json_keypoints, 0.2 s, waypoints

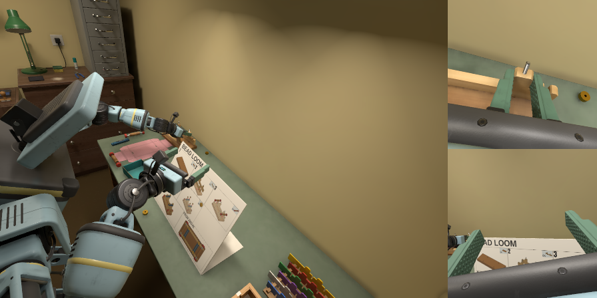R 505 -313 383, 94 35 -7, 35 -94 -3, 110. L 830 275 88, 86 8 -50, 9 -100 0, 23. Base. Camera 247 -760 770, 55 63 -55, 80 -59 11
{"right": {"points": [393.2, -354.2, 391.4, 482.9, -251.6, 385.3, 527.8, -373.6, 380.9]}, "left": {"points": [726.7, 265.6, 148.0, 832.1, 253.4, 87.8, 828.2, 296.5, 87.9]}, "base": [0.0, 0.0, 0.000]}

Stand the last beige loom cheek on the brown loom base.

{"right": {"points": [393.1, -354.3, 391.4, 482.8, -251.7, 385.3, 527.7, -373.6, 380.9]}, "left": {"points": [726.4, 264.6, 142.7, 830.7, 264.0, 82.6, 829.0, 284.0, 82.7]}, "base": [-0.1, 0.0, 0.000]}
